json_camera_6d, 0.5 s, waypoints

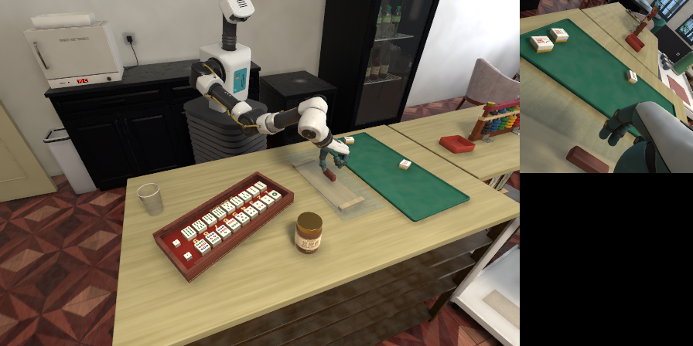R 257 -25 927, 5 79 61, 93 -26 26, 43, tips 15 18 124, 23 76 125, 6 76 125, -10 40 66, -21 39 59. Base. Camera 611, -3 -80 -60
{"arm": {"position": [0.257, -0.025, 0.927], "rotation": [-0.363, -0.551, 0.751, 0.930, -0.261, 0.258], "gripper": 0.043, "thumb": [0.015, 0.018, 0.124], "index": [0.023, 0.076, 0.125], "middle": [0.006, 0.076, 0.125], "ring": [-0.010, 0.040, 0.066], "little": [-0.021, 0.039, 0.059]}, "base": [0.000, 0.000, 0.000]}

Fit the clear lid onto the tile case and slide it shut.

{"arm": {"position": [0.255, -0.011, 0.938], "rotation": [-0.364, -0.547, 0.754, 0.930, -0.264, 0.257], "gripper": 0.035, "thumb": [0.015, 0.022, 0.124], "index": [0.023, 0.072, 0.125], "middle": [0.006, 0.071, 0.125], "ring": [-0.010, 0.040, 0.066], "little": [-0.021, 0.039, 0.060]}, "base": [0.000, 0.000, 0.000]}
